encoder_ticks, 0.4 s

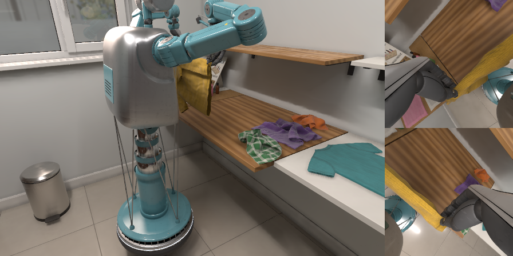R joints 121 55 -79 136 116 -100 85, 276 -187 1145, -50 0 -87, 87 0 -50, 0, tips 15 38 125, 21 50 125, 7 49 125. L joints 142 56 -102 136 119 -89 78, 277 194 1145, -50 0 -87, -87 0 50, 0, tips 15 -38 125, 21 -52 126, 5 -54 126. Torso joints 315. Base. Camera -348 -1116 1328, 45 79 -41, 87 -50 -2
3430,2672,1150,3598,3366,915,3010,0,15,38,125,21,50,125,7,49,125,3665,2690,889,3601,3400,1034,2930,0,15,-38,125,21,-52,126,5,-54,126,315,0,0,2048

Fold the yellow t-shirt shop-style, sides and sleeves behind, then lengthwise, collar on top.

3378,2687,1121,3641,3297,950,3021,0,20,77,104,18,23,110,5,39,118,3615,2698,861,3643,3328,1074,2955,0,20,-78,103,18,-24,111,5,-40,118,315,0,0,2048
